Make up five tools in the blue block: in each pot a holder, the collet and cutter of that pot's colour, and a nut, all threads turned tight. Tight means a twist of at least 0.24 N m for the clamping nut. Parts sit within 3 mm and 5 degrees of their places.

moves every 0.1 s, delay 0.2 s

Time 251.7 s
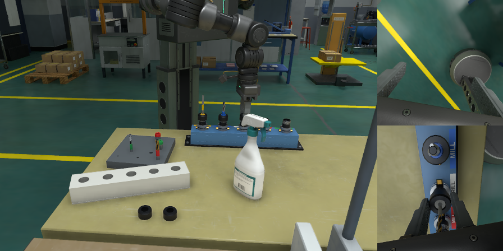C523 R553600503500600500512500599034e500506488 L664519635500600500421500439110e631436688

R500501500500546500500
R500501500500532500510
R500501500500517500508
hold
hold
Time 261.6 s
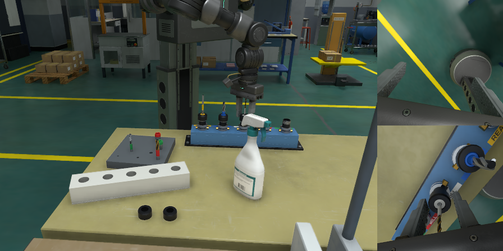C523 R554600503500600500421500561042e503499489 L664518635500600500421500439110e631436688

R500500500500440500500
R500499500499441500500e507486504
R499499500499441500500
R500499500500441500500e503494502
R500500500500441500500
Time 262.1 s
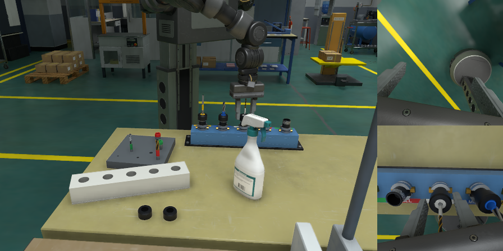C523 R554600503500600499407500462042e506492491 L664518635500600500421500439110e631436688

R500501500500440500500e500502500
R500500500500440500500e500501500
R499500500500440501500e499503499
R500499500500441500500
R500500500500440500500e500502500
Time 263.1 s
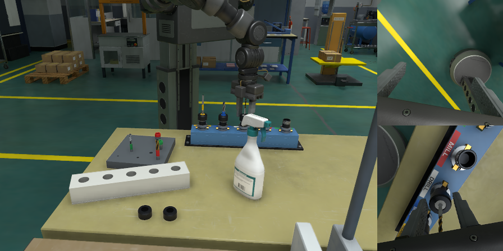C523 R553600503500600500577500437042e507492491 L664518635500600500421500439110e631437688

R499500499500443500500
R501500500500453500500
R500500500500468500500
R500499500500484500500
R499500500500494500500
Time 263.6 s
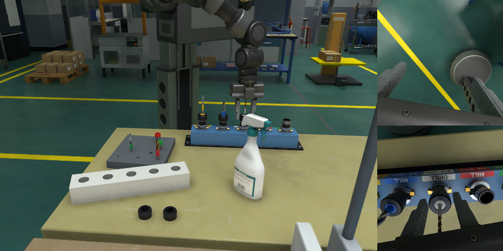C523 R554600503500600500599500517042e508490492 L664518635500600500421500439110e631436688

hold
R500500500500500500482
hold
hold
hold
hold
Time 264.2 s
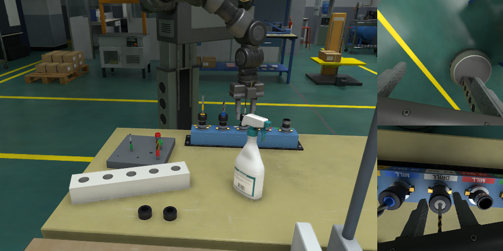C523 R553600503500600500597500523036e508489492 L664518635500600500421500439110e631436688

hold
hold
hold
R500500500500523500500
R500500500500546500500
R500500500500559500500
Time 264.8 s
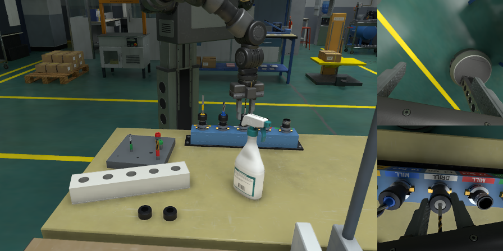C523 R553600503500600500599500513034e508490492 L664518635500600500421500439110e631436688

R500500500500559500500
R500500500500559500500
R500500500500559500500
R500500500500560500500
R500500500500560500500
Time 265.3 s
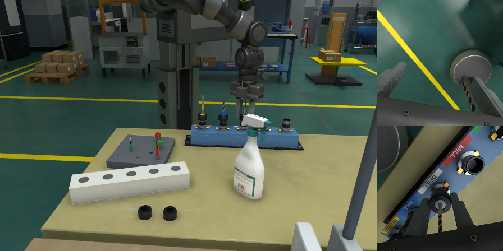C523 R553600503500600500563500422034e504497490 L664518635500600500421500439110e631436688

R500500500500560499500e495511497
R500500500500560499500
R500500500500560500500
R500500500500560500500
R500500501500559499500
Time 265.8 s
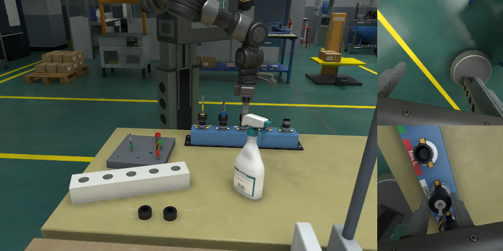C523 R553600503500600500464500407034e502503489 L664518635500600500421500439110e631437688

R500500501500560499500e496509499
R500500501500559499500e501500500
R500500500500560499500
R500500500500559500500e500502500
R500500500500559500500e499499500
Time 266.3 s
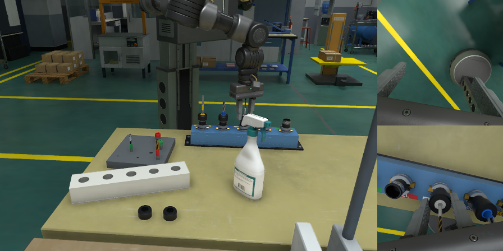C523 R553600503500600499401500483034e500506488 L664518635500600500421500439110e631436688

R500500500500560499500
R500500501500560499500e501497500
R500500500500560499500
R500500500500560500500e500500500
R500500500500560500500e501499500
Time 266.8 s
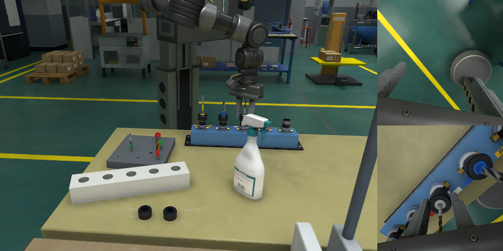C523 R553600503500600500435500576034e500506488 L664518635500600500421500439110e632436688

R500500500500560500500
R500500500500559500500e500498500
R500500500500559499500e501500500
R500500500499560500500
R500500500500557500500
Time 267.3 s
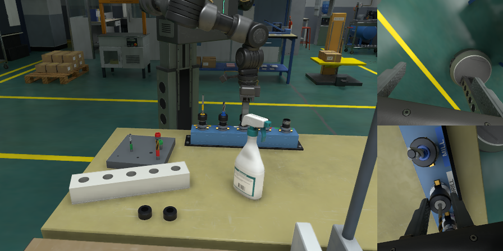C523 R553600503500600500532500595034e500506488 L664518635500600500421500439110e631436688

R500500500500546500500e499508500
R500500500500532500510
R500500500499517500508
R500500500500507500500
hold
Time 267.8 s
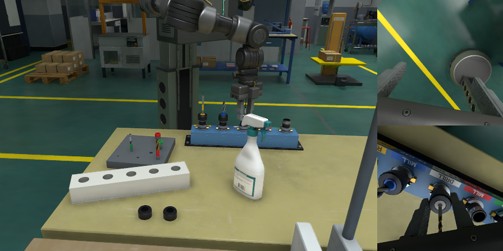C523 R553600503500600500586500552034e499510488 L664518635500600500421500439110e631436688

hold
hold
hold
hold
hold
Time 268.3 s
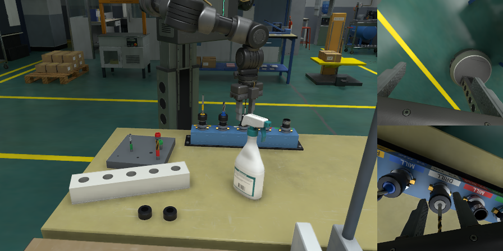C523 R553600503500600500586500551042e499510488 L664518635500600500421500439110e631436688

hold
R500500500500478500500
R500500500500456500500
R500500500500444500500e502488500
R500500500500443500500
R500499500500444500500
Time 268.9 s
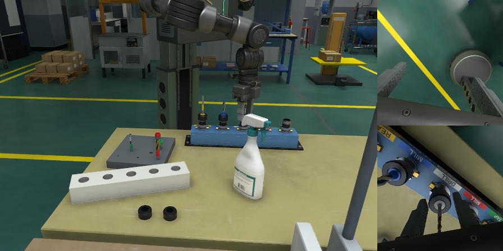C523 R553600503500600500553500585042e500508488 L664519635500600500421500439110e631437688

R499500500500444500500e505487501
R499500500500444500500
R500500500500444500500
R500500501500444500500
R500499500500443500500
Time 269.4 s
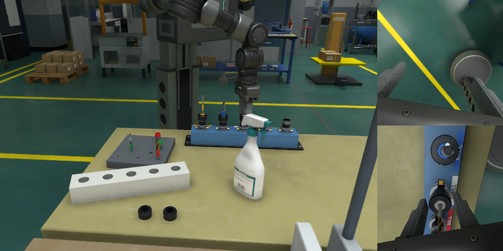C523 R553600503500600500459500591042e502502489 L664518635500600500421500439110e631436688

R500499500500444500500e505488502
R500500500500444500500
R500500500500443500500e505486502
R500500500500443500500
R500500500500444500500
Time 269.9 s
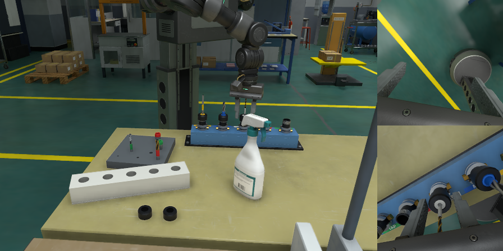C523 R553600503500600500401500516042e505496490 L664518635500600500421500439110e631436688

R500500500500444500500
R499500500500444500500e500495500
R500499500500443500500e500500500
R500500500500443500500
R500500500500444500500e500498500
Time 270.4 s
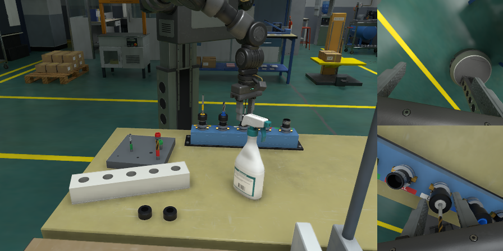C523 R553600503500600500425500434042e507493491 L664518635500600500421500439110e631436688

R499500500500444500500e498501499
R500500500500444500500e498502499
R500500500500443500500e497502498
R500500500500443500500
R499500500500443500500e500499500
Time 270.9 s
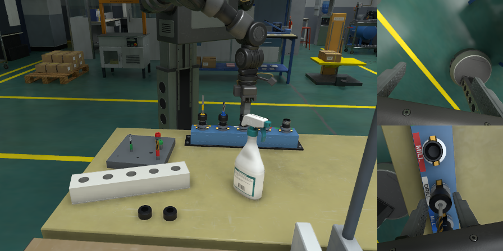C523 R553600503500600500513500401042e506493491 L664519635500600500421500439110e631437688

R500500500500444500500
R500500500500443500500e498501499
R500499500500443500500
R499500500500444500500e503497502
R501499500500446500500
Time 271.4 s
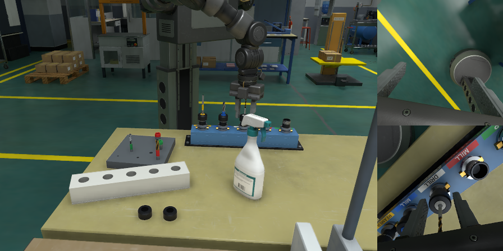C523 R553601503500600500594500465042e506493491 L664519635500600500421500439110e631437688

R500500500500456500500
R500500500500470500500
R500500500500484500500
hold
hold
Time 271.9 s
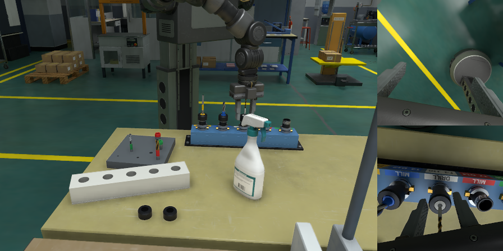C523 R553600503500600500595500530042e508489493 L664519635500600500421500439110e631436688

R499500500500500500482
hold
hold
hold
hold
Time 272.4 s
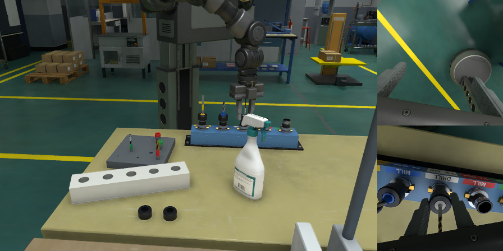C523 R553600503500600500595500531034e508489493 L664518635500600500421500439110e631436688

hold
R500500500500522500500
R500500500500544500500
R500500500500556500500
R500500500500557500500
R500500500500556500500
R500500500500556500500
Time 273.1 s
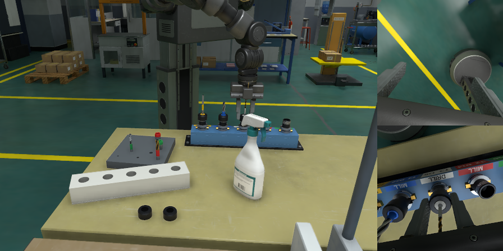C523 R553600503500600500596500473034e506494491 L664518635500600500421500439110e631436688

R499500500500557500500
R499500500500557500500
R499500500500556500500e496509498
R500500500500557500500
R500500500500557500500
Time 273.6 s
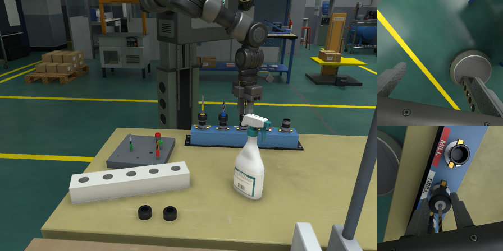C523 R553600503500600500531500405034e503500489 L664518635500600500421500439110e631436688

R500500500500556499500
R500500501500556499500
R500500501500556499500
R500500501500556500500e498509500
R500500501500556500500e499502500
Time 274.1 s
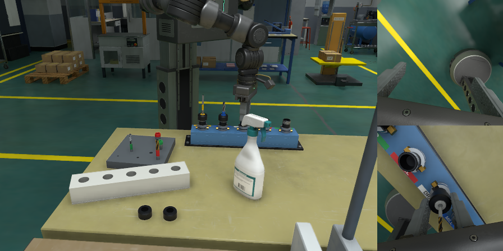C523 R553600503500600500446500416034e501505489 L664519635500600500421500439110e632436688

R500500501500557499500e501499500
R500500501500557499500
R500500501500556499500e501500500
R500500500501557499500e499499499
R500500500500557500500
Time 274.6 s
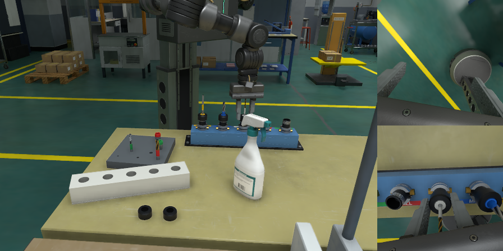C523 R553601503500600499400500508034e500507489 L664518635500600500421500439110e632436688

R500500500500557500500e500500500
R500500500500558500500
R500500500500558499500e501498500
R500500500500558500500e499498500
R500500500500557500500
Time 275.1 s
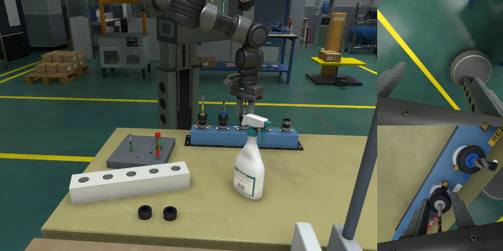C523 R553601503500600500450500587035e500507488 L664518635500600500421500439110e631436688

R499500500500553500500e500500500
R499500500500548500500e500497500
R500500500500540499500
R500500500500533499500
R500500500500524500500
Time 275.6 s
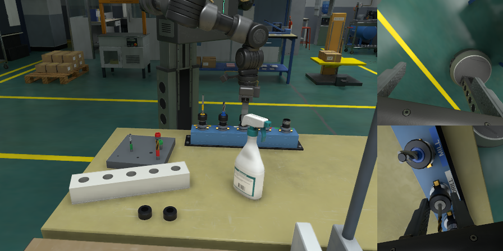C523 R553601503500600500528500596035e500506489 L664518635500600500421500439110e631436688

R500500500500517500500
R500500500500510500500
hold
hold
R500500500500501500514
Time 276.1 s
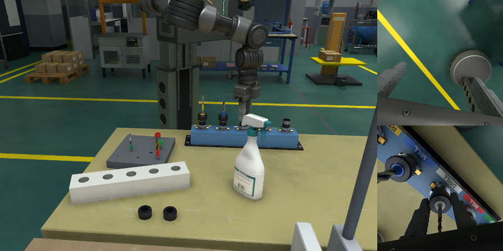C523 R553601503500600500561500579034e499508488 L664518635500600500421500439110e631436688

hold
hold
R500500500500501500500
R500499500500499500500
R500491501500492500500
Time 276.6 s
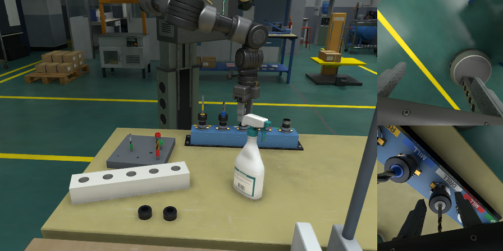C523 R553601503500600500562500578048e500509488 L664518635500600500421500439110e631436688

R500480501500482500500e502475499
R500469500500472500500e502460499
R499461500500464500500e501456501
R499457500500461500500
R498457500500460500500e496458503
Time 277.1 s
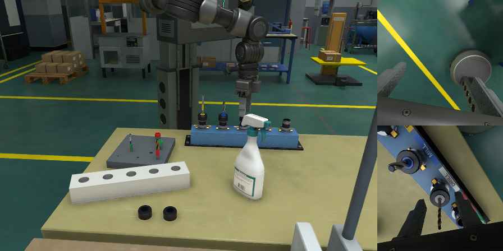C523 R553592503500600499538500593048e500496488 L664519635500600500421500439110e631437688

R486463498500460501500e488458502
R471470497500460501486e474463498
R455481495500459501500e460476493
R446492494500459500500e450489490
R442500494500459500500e447495491
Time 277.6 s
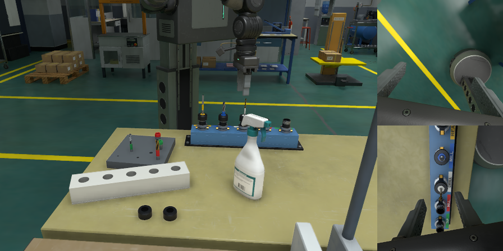C523 R546573503500600499469501595047e490477488 L664519635500600500421500439110e631436688

R443501494500460500500
R444501494500460501500
R445502494500460501500
R445507495500459501500
R446513495500459501500e447511503
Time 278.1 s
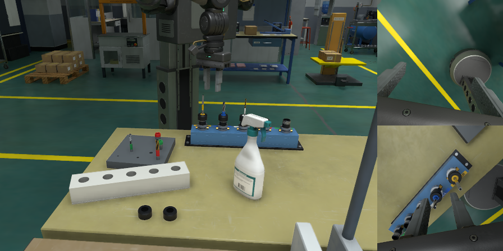C523 R518573499501600499415501552034e462477484 L664518635500600500421500439110e631436688

R450524495500459501500e454517504
R455532495500459500500e457529505
R460538495500460500500e459535505
R462539495500460500500e460539508
R463540496500459500500e465536510
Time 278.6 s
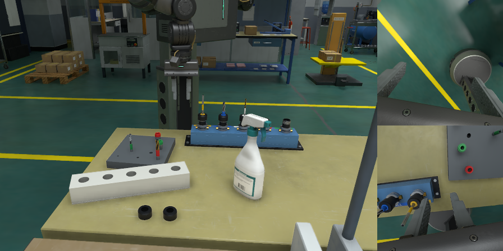C523 R493583497500600500401500484034e438488486 L664518635500600500421500439110e631437688

R467537497499459500500
R475532497499459500500e478524509 Le500500500
R483526498499461500500e485521508
R491518499500470500500e492513504
R496512499500481500500
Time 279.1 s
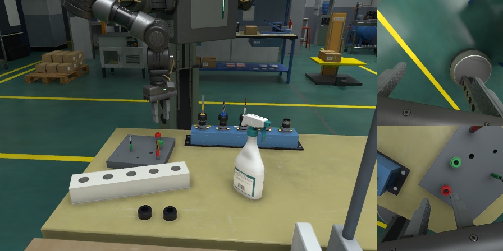C523 R477602495500600500435500424034e424502491 L664518635500600500421500439110e631437688

R499506500500491500500
hold
hold
hold
R500503500
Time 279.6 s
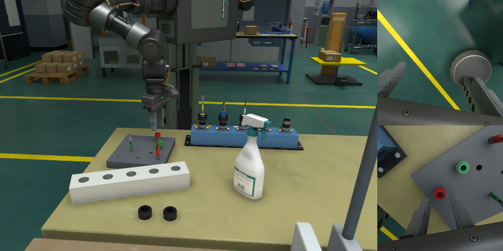C523 R475606495500600500455500411034e424504491 L664518635500600500421500439110e631437688

R500508500
R500514500
R501517500
R500515500
R500510500
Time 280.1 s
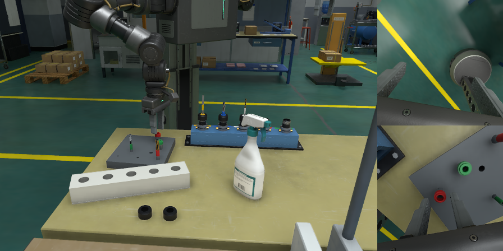C523 R475611495500600500455500411034e425507491 L664518635500600500421500439110e631437688

hold
hold
hold
R500500500500500500477
hold
hold
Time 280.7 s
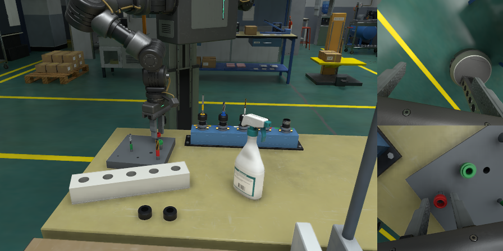C523 R475614495500600500455500411034e426508491 L664518635500600500421500439110e631437688

hold
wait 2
R500496500
R500490500
R503481500
R508473501
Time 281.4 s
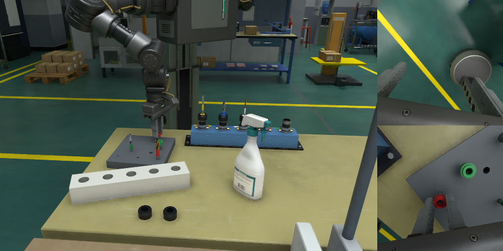C523 R475613495500600500455500411020e426508491 L664518635500600500421500439110e631437688

R518465501
R529459502e521478490 Le501500500
R536456502e531474487 Le501500501
R539457503
R540458503
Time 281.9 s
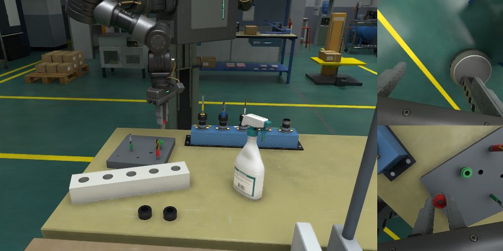C523 R483597496500600500455500411020e432498488 L664518635500600500421500439110e631437688

R540459503
R540459503e540464495
R541461503e541460498
R546467503e546467500
R550476504e550473502
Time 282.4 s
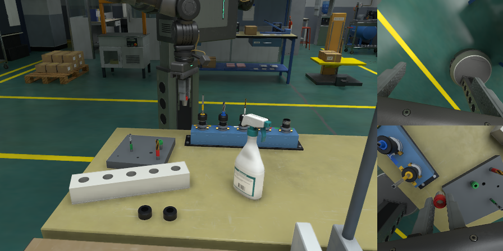C523 R503576497500600500455500411020e451482484 L664518635500600500421500439110e631437688

R554488504e555478504
R556497503e557488505
R557502504e557498506
R558503504e555502508
R558503504
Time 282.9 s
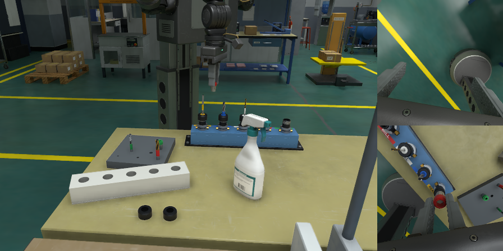C523 R530568499499600500455500411020e479474486 L664518635500600500421500439110e631437688

R557505504
R556511504
R551520504
R543529502
R533536501
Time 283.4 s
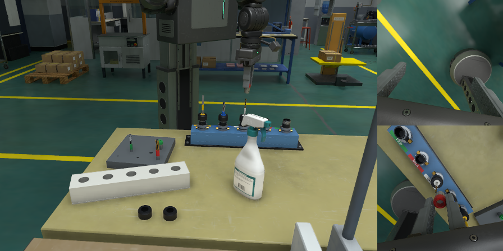C523 R558571501499600500455500411020e505479493 L664518635500600500421500439110e631437688

R522535501499500499500
R514530500
R507521500
R503514500
hold
